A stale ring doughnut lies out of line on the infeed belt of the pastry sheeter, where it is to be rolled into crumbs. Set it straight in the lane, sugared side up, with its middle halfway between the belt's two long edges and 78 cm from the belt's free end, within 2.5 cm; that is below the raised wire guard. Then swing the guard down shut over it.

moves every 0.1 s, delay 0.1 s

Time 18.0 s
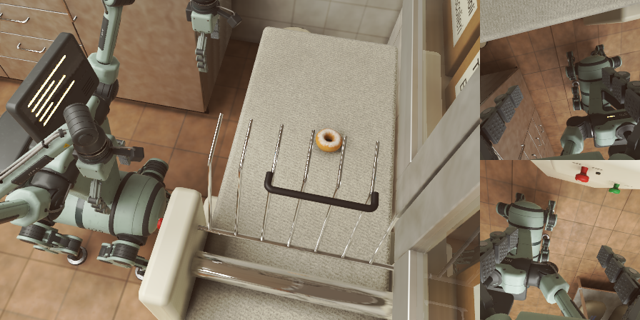C560 R431714356500600500480500402116e363693325 L480709456500600500479500402116e416688495

hold
R500498500 L500498500
R500493500e500493500 L500493500e500493500
R500487500e500485500 L500487500e500485501
R500481500e500480500 L500481500e500480500
R500476500e501479501 L500476500e501480498
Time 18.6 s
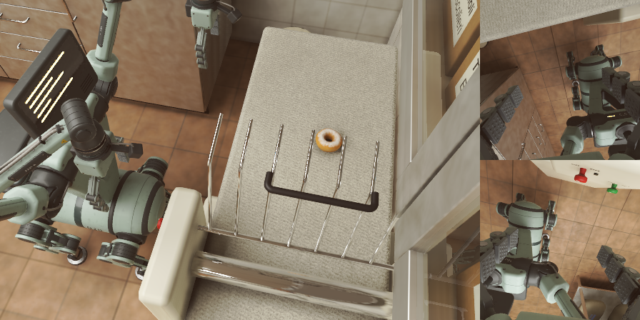C560 R431710356500600500480500402116e363690325 L480705456500600500479500402116e417685495

R500474500e501478502 L500475500e501479496
R500478500e500479501 L500478500e500480498
R500481500e500480500 L500480500e500480500
R500481500e500480499 L500481500e500480501
R500479500e500480500 L500479500e499479498
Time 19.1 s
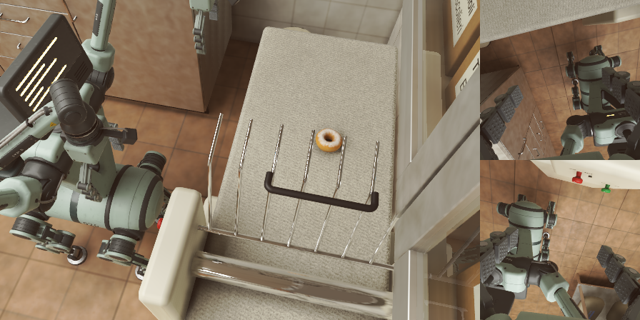C560 R431696356500600500480500402116e363676325 L480691456500600500479500402116e417671494

R500479500e500480500 L500479500e499479498
R500481500e500480500 L500481500e501481501
R500481500e500481500 L500482500e501481502
R500481500e500481499 L500482500e501481502
R500480500e500480500 L500480500e500480500
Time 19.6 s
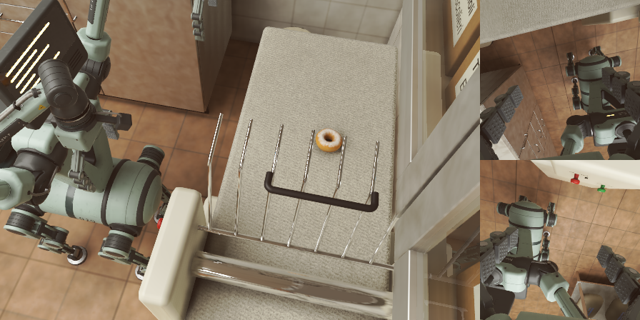C560 R431685356500600500480500402116e363665325 L480680456500600500479500402116e417660494

R500482500e499480499 L500481500e500480501
R500487500e498482497 L500486500e498480504
R500494500e498490497 L500494500e498489503
hold
hold
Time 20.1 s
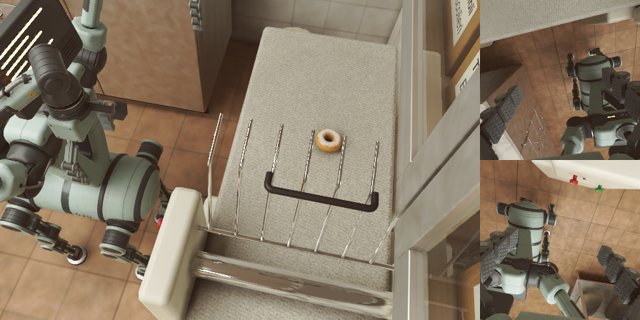C560 R431679356500600500480500402116e363658325 L480674456500600500479500402116e416653495

hold
hold
L507507497500501499488e506503505
L515515495499501497500e512507510
L521521494498501496500e517512513
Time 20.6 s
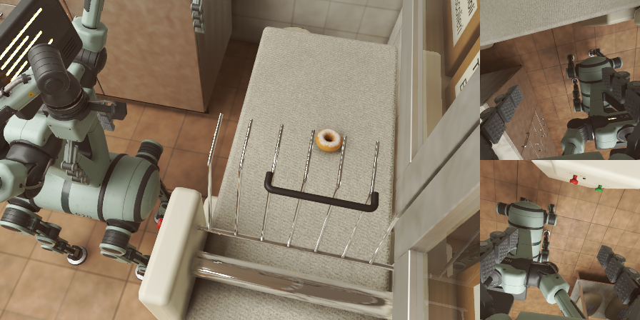C560 R431679356500600500480500402116e363658325 L483676455501600500478500402116e418653496

R500500500 L524524493498502495500e521515514
L529528491498503494500e526519516
L533532489497503493500e530523517
L535534489497503493500e531526515
L535534489497503493500e527524511
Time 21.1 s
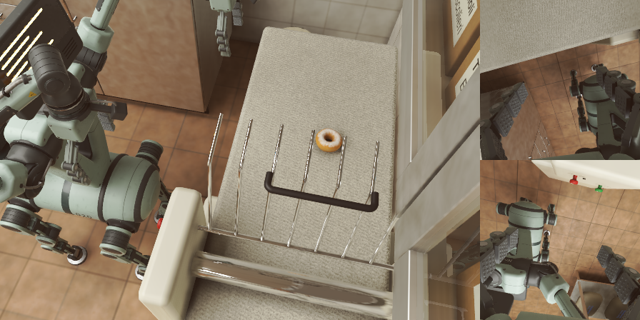C560 R431679356500600500480500402116e363658325 L500694449513599495473499404104e434666505

L535535488497503492500
L535535488497504492500
L535534488497504493500
L535534489497503493500
L534535489497503492500e513513499
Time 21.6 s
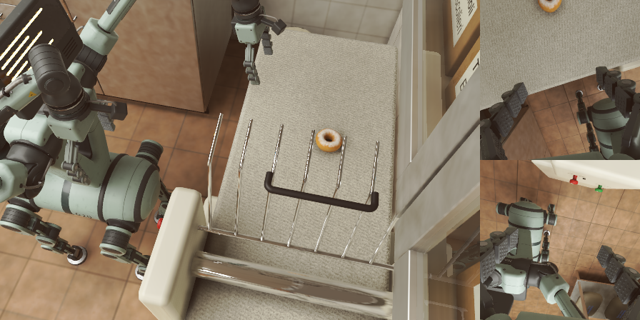C560 R431679356500600500480500402116e363658325 L520713443525596489467498406104e445675506

L534535489497503492500e513513497
L535534489497503492500e517519498
L536534489497503492500e520525499
L536535489497503493500e518523497
L535535489497503493500
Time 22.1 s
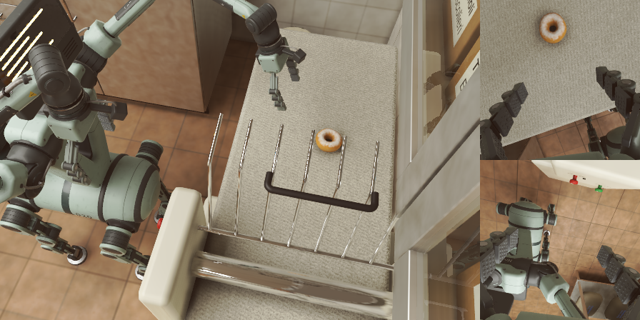C560 R431679356500600500480500402116e363658325 L540733436537591482461498408104e454686504

L535534488498503492500
L534533489498503492500
L531530490498503493500
L526526492498503494500
L521520493498502494500
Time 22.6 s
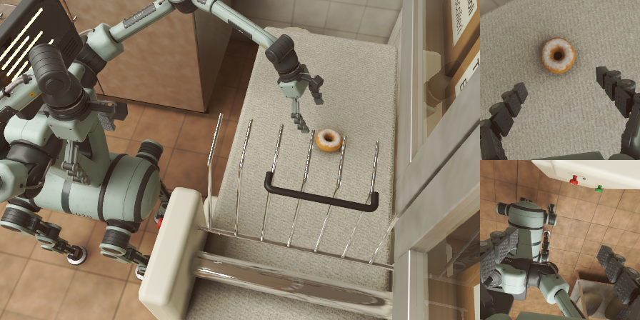C560 R431679356500600500480500402116e363658325 L557750431547585477456500410104e462698499

L517515494498501495500
L509508497
L503503500
hold
hold
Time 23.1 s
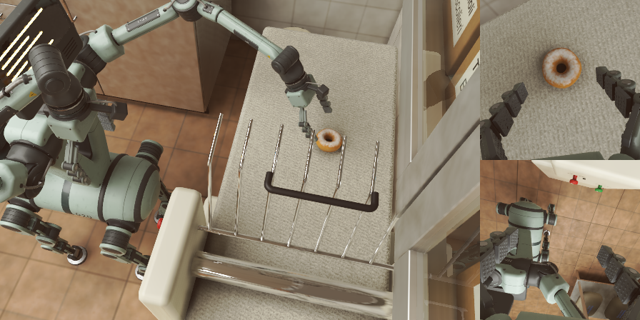C560 R431679356500600500480500402116e363658325 L562755429550583475455500411104e464701497

L503505498
L507512496
L512520493
L515525492
L512522492
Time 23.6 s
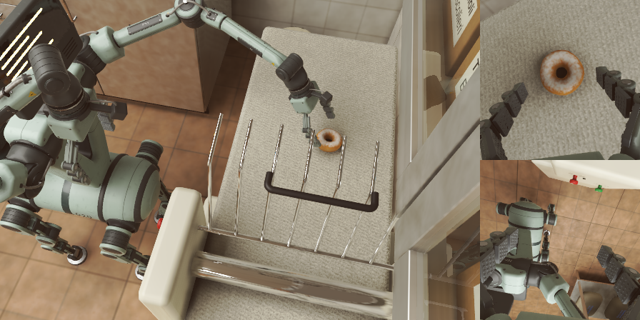C560 R431679356500600500480500402116e363658325 L567763427550583475455500411104e467706492

L508515495
L504507498
hold
hold
L500499500500500500463
hold
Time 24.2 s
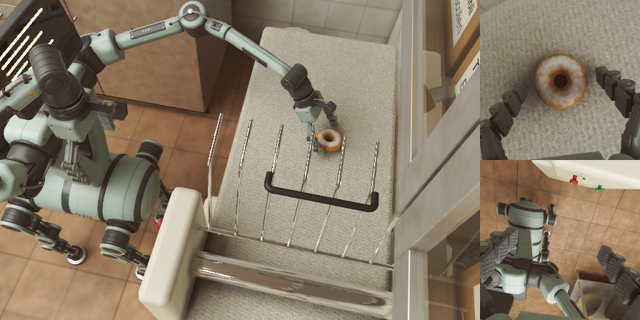C560 R431679356500600500480500402116e363658325 L569767425550583475455500411104e469709489

L500500500
hold
hold
hold
hold
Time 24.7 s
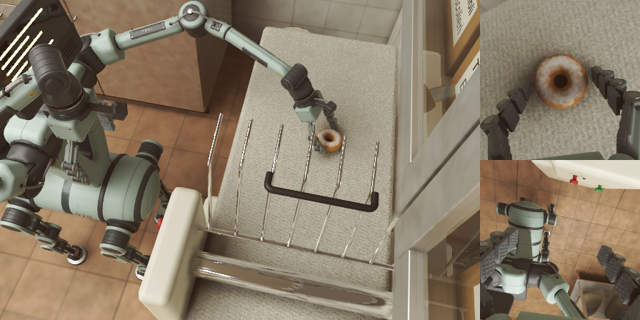C560 R431679356500600500480500402116e363658325 L569767425550583475455500411080e469709490

hold
hold
L500499500
L501497500
L501496500
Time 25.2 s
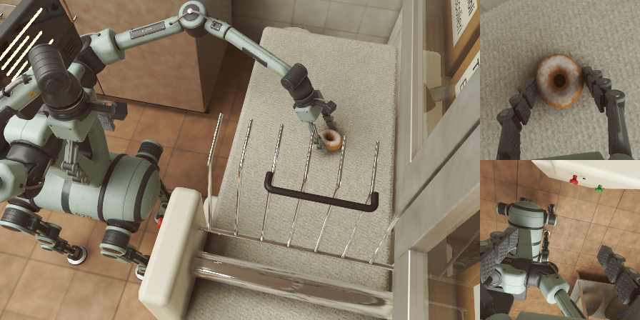C560 R431679356500600500480500402116e363658325 L569767425550583475455500411070e469709490

L500496500
L500497500
hold
hold
L498493496e498493497
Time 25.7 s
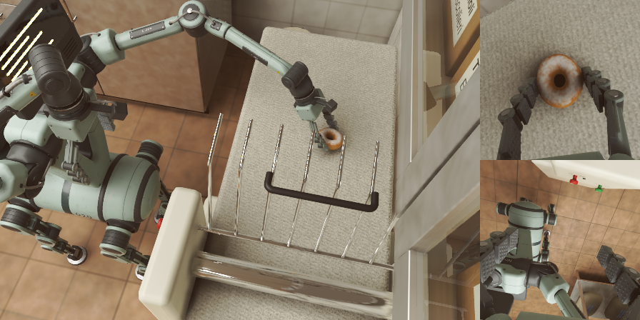C560 R431679356500600500480500402116e363658325 L569765425550583475455500411068e469709489

L496486491
L491482478
L487484464
L483491454
L482497451
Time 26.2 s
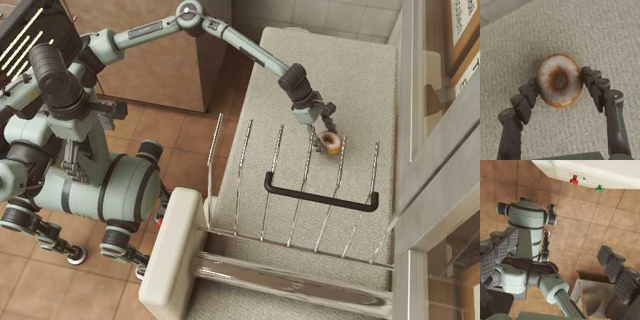C560 R431679356500600500480500402116e363658325 L564758413550583475455500411068e468703481

L481500450
L482500450e497495466
L482500450e495496464
L481500450
L481501450
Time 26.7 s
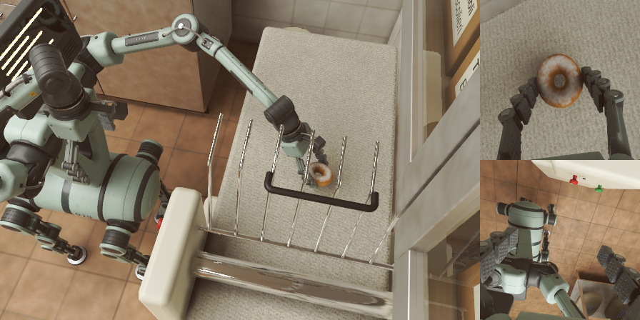C560 R431679356500600500480500402116e363658325 L554758385550583475455500411068e466702461

L482500450
L482501452
L483504456
L488511468
L493517480
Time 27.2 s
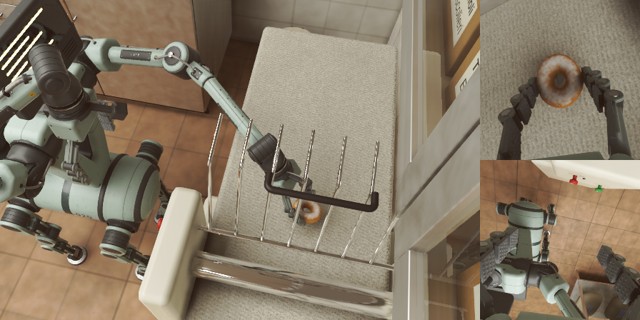C560 R431679356500600500480500402116e363658325 L545759361550583475455500411068e462706443

L497517490
L498514494500501500530
L499507497
hold
L500500501
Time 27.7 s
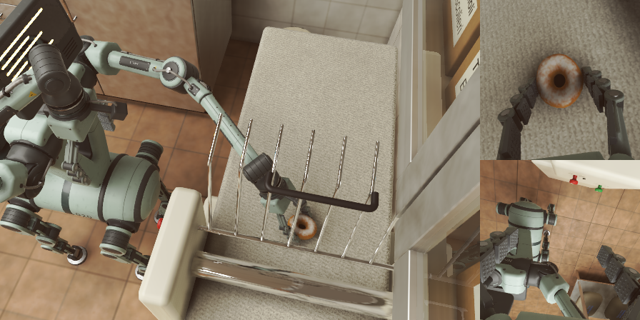C560 R431679356500600500480500402116e363658325 L543767354549583475454500411075e461711437

hold
hold
hold
hold
R505499498502501498460 L497493502
R511498494504502497460e506507489 L493485505500500500518
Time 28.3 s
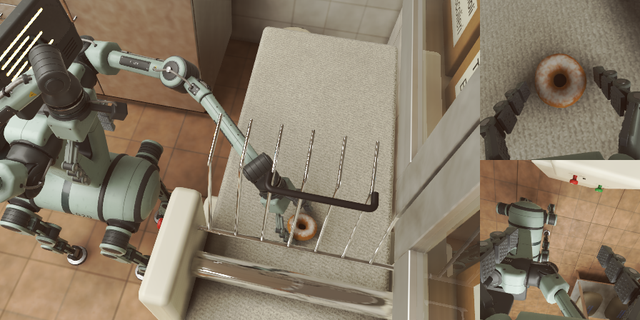C560 R431679356500600500480500402116e363658324 L543766354549583475454500411098e461710438

R518497489507502494460e513514480 L489473511
R526497486511503491500e513516478 L488466519
R531496484513504490460e509514481 L496472533e501469536
R533494483513505489460e507512485 L505483546
R534494483513505489460 L511491552
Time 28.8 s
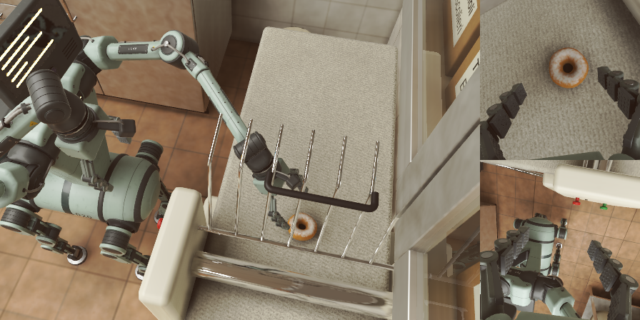C560 R444677349515597518475521406077e369665314 L539752366550583475454500411116e462695456

R534495483513505489460 L513495554
R534495482513505489500 L513495553
R535494483513505488500 L513495553
R537494483513505488500e512519483 L513495553e498496541
R539495483513505489500e515520484 L513495553e496497539
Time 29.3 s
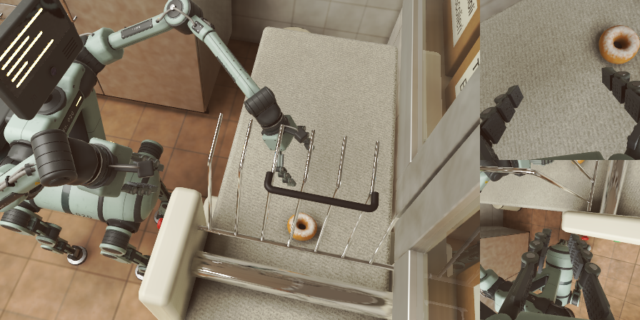C560 R464674339537584539474550417030e374673307 L546749396550583474454500411116e463692481

R542496483513505489500e517519487 L513495553e495500538
R544495484513505488500e519519489 L512495552
R546495485513505488500e521517492 L512495550
R549496485513505489500e525518495 L511495546
R551497487512505490500e529516498 L508496534500499500500
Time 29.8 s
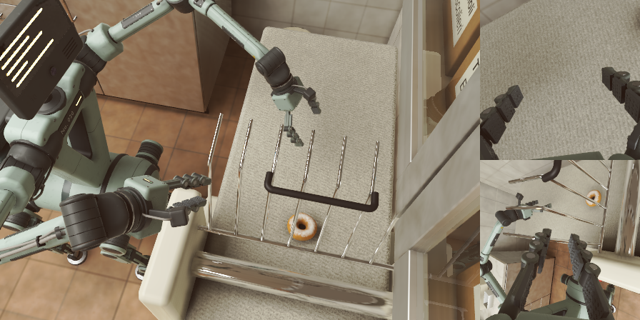C560 R488671330556563554480574435030e386683302 L552746425550583474454500411116e460693501

R551497488511504490500e531516501 L505498522
R549497490510504491500e532514505 L503499510
R545499492509504492500 L501500503
R533499496506502494500
R520499498503501496500 L500500500
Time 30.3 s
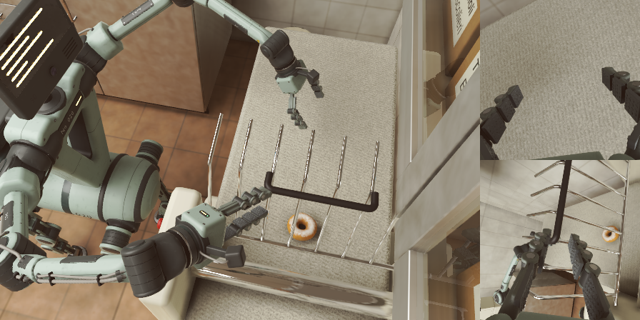C560 R515670324568542560488587452030e403689306 L554745433550583474455500411116e459694504

R509498500
R503499500501501499500
hold
hold
R502502505
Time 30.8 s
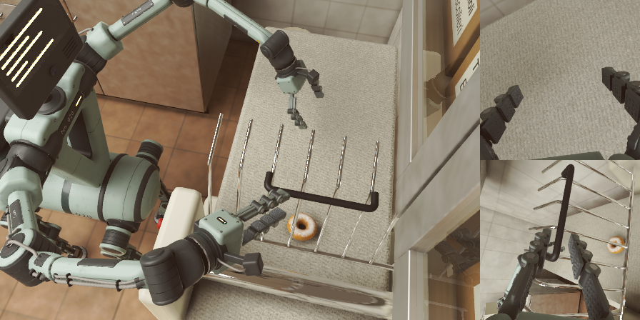C560 R518670324570539560490588454030e405689307 L554745433550583475455500411116e459694504

R504505510
R507509516
R508511519
R507510517
R505507512
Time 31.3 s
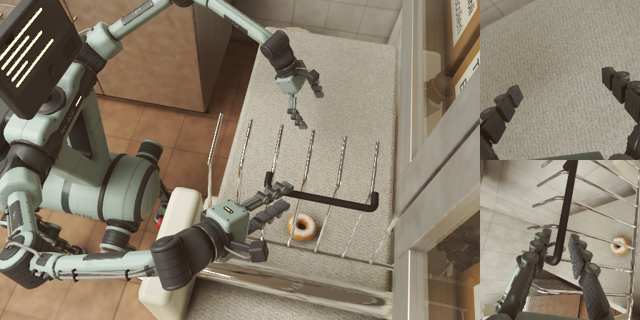C560 R522674332570539560490588454030e405691306 L554745433550583475455500411116e459694504

hold
hold
R500500500
R500500500500500500480
hold
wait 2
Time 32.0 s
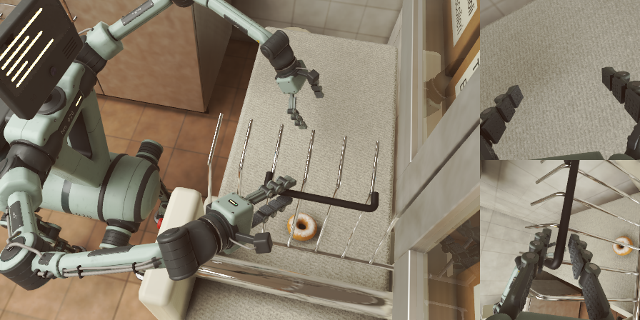C560 R522675334570539560490588454030e405691305 L554745433550583475455500411116e459694504

hold
hold
hold
hold
R501499505
R503500511499500500500
